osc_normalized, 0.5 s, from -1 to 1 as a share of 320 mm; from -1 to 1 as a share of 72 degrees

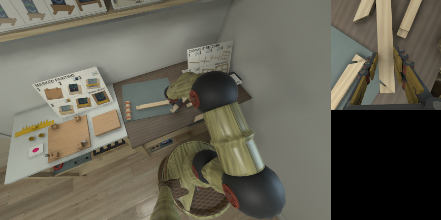R 506 -38 74, 23 -32 -92, -82 -57 -1, 35. Base. Camera 39 178 912, 46 -11 -88, -22 -98 0

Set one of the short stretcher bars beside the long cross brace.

[-0.001, -0.374, 0.003, 0.001, -0.002, 0.230, 0.63, 0.000, 0.000, 0.000]
